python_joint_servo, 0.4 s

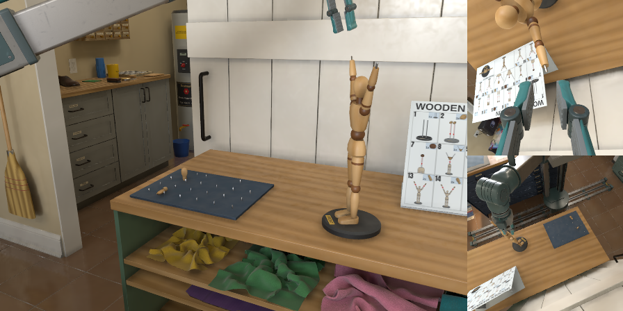R joints 41 110 256 256 -5 -96 -20, 773 -644 474, 14 -23 -96, 38 91 -16, 24. Torso joints 703. Base. Camera -230 -880 474, 84 45 -30, 46 -89 -2
arm.servo_j([0.708, 1.929, 0.256, 0.256, -0.082, -1.667, -0.354])
arm.gripper.move(0.024)
torso.move(0.703)
base.move(0.000, 0.000, 0.000)

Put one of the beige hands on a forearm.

arm.servo_j([0.676, 1.913, 0.226, 0.226, -0.043, -1.641, 0.032])
